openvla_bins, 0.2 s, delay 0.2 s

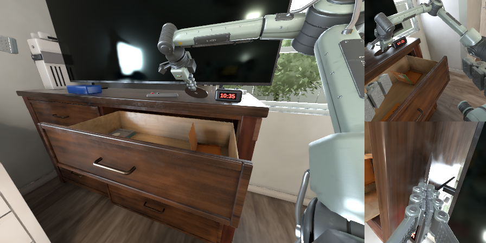R 50 -162 561, 37 29 88, 26 -94 20, 0. L -255 -103 147, 91 7 40, 36 35 -87, 116. Camera 389, 0 -94 -34

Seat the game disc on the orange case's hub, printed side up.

128 128 128 128 128 128 0 128 128 128 128 128 128 255
